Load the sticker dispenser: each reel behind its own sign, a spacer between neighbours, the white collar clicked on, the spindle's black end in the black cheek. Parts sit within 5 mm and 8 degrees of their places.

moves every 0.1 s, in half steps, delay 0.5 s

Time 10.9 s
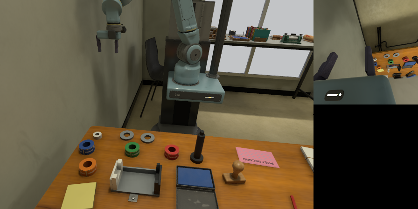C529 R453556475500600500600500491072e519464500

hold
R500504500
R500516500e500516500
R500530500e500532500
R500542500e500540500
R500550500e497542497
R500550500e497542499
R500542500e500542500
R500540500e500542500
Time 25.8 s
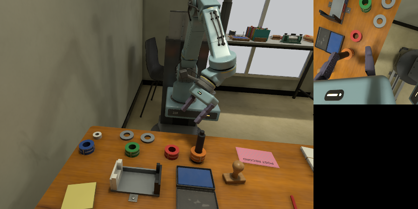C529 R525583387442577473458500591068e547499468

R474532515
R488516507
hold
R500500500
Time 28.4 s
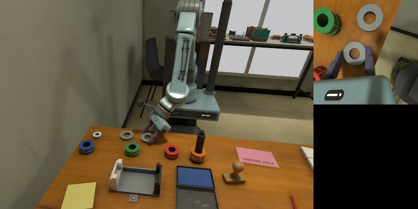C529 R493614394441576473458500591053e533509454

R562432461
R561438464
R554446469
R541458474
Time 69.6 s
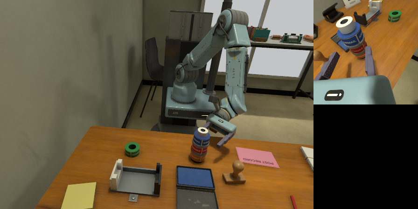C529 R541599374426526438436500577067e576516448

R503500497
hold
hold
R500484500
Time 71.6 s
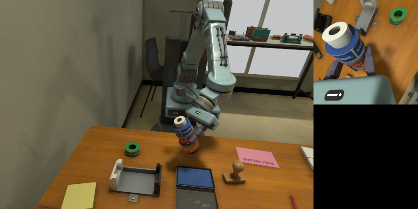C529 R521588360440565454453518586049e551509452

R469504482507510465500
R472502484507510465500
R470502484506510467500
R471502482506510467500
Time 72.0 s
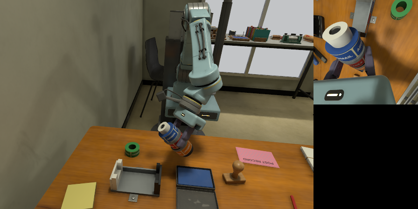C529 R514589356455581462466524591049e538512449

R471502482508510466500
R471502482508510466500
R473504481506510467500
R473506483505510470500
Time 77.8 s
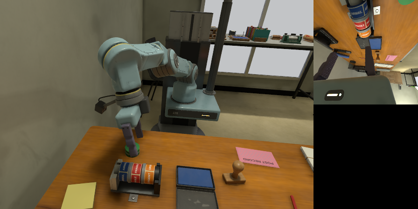C529 R493578345524595480509518598072e510553427

hold
R500500500
hold
hold
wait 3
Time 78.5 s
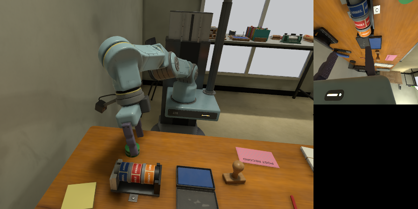C529 R493578345524595480509518598072e511555426

hold
hold
hold
hold
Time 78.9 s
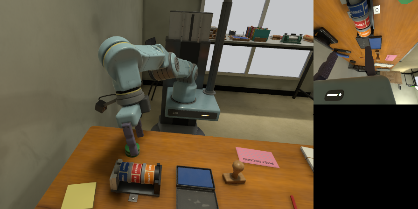C529 R493578345524595481509518598072e511555426

hold
hold
hold
hold
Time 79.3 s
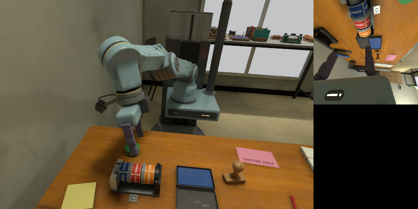C529 R493578345524595481509518598072e511555426

done
